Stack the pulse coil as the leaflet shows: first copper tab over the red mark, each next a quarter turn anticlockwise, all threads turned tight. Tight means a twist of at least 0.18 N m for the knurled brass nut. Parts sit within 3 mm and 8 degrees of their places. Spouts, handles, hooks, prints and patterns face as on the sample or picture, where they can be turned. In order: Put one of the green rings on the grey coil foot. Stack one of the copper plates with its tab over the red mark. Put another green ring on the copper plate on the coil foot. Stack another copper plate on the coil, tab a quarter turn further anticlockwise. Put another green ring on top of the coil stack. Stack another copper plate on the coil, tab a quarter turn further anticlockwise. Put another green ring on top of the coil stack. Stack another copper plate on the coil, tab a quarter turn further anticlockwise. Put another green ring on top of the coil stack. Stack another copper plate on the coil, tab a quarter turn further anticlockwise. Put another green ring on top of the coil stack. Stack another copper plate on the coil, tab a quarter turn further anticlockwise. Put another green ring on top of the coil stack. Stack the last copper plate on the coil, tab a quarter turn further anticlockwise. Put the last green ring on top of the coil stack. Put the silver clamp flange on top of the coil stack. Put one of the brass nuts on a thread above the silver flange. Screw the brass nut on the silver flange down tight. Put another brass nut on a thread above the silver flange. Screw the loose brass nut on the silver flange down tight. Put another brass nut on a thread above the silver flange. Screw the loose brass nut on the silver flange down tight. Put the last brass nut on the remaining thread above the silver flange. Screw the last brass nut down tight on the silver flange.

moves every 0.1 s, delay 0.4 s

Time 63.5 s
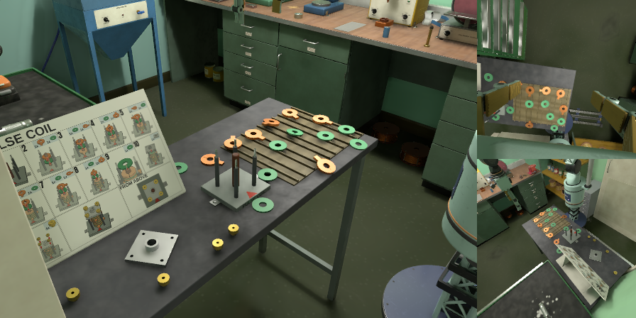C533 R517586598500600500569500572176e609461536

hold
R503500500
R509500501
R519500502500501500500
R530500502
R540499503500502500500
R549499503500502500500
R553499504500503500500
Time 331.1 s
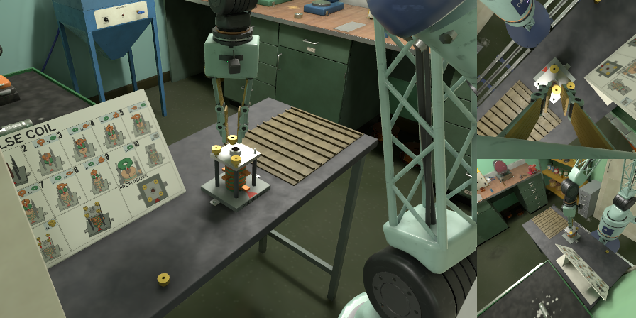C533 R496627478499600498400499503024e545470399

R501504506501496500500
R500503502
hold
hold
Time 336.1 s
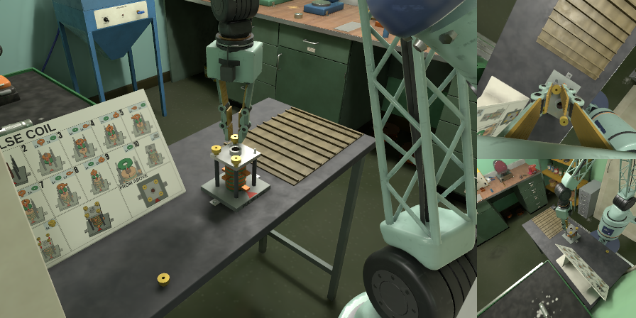C533 R497634489500600500592500460024e542473410

R500503500500541500500
R500503500500541500500
R499503500500541501500
R500503500500542501500
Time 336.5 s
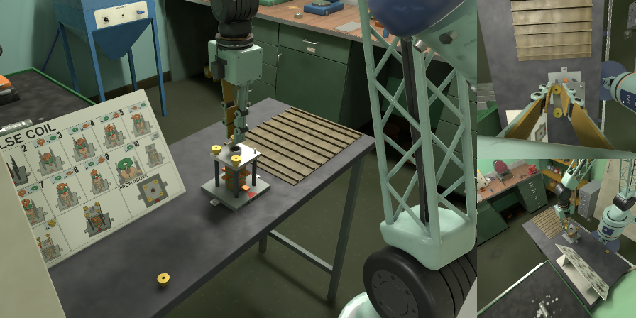C533 R497634488500600500552500414024e542473410

R500503500500542500500
R500503500500541500500
R499502500500539500500
R500501501500532500500
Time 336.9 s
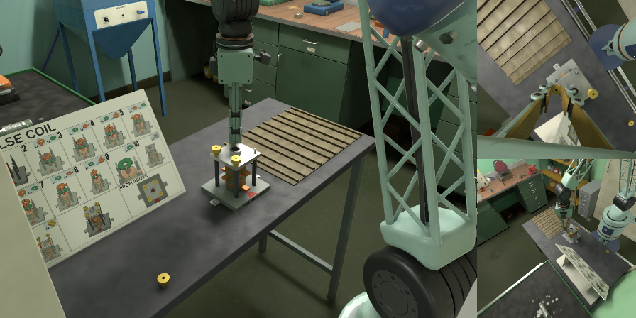C533 R497634488500600500493500400024e542474410

R500500501500523500500
R500500501500512500500
hold
R500500501500501500500
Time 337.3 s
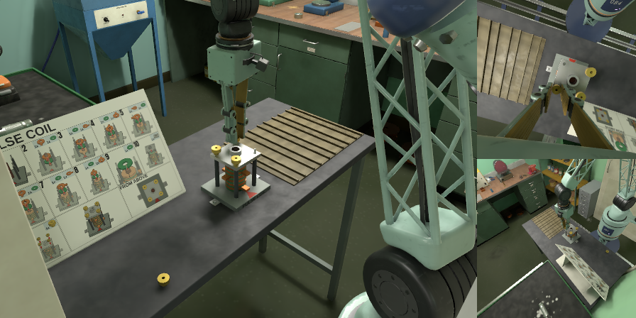C533 R497634488500600500439500421024e542474410

hold
hold
R500500501500500500510
R500500501500500500509
hold
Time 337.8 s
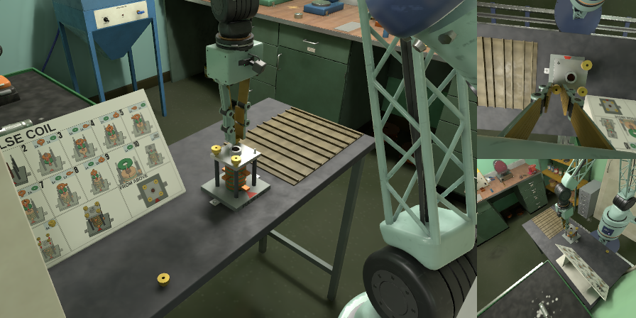C533 R497634488500600500428500431024e542474410

R500500500
R500499499500499500500
R500498500500492500500
R500498500500484500500
R500499500500473500500
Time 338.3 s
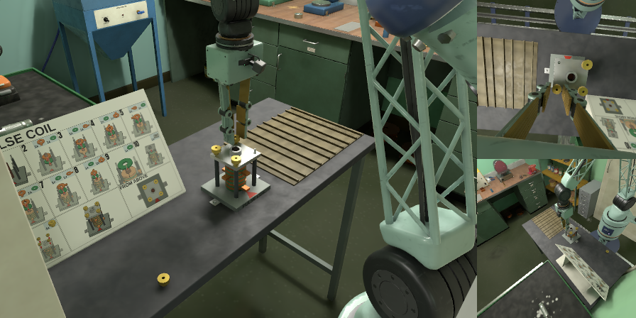C533 R497634489500600500428500431033e542474410

R500499500500463500500
R500500500500459500500
R500500500500459500500
R500500500500459500500
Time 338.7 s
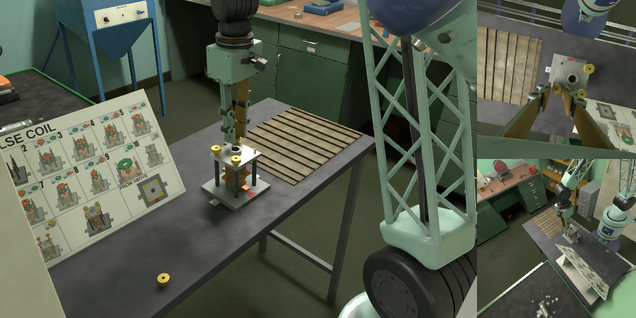C533 R497633489500600500440500420033e542473409

R500500500500459500500
R500500500500459500500
R500500500500459500500
R500500500500460500500
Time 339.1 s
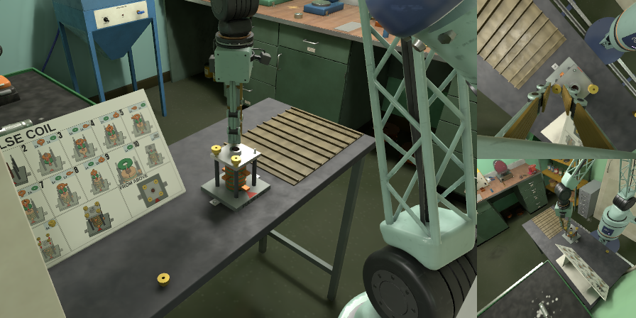C533 R497633489500600500497500400033e542473409

R500500500500460500500
R500500500500459500500
R500500500500459500500
R500500500500459500500
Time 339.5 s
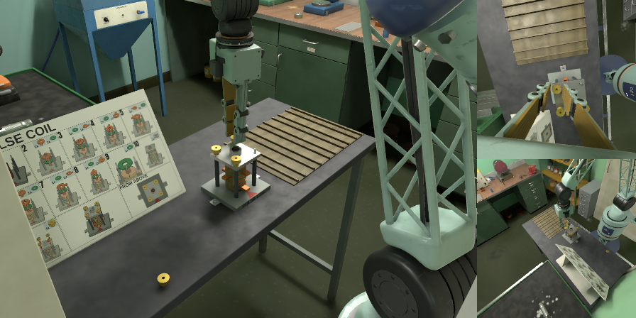C533 R497633489500600500555500417033e542473409

R500500500500459500500
R500500500500459500500
R500500500500459500500
R500500500500459500500
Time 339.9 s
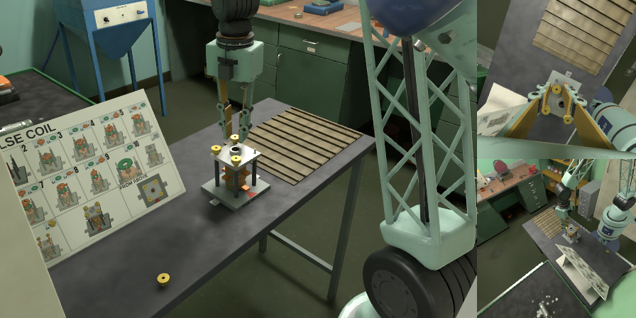C533 R497633489500600500593500464033e542473409

R500500500500459499500
R500500500500460499500
R500500500500460500500
R500500500500459500500
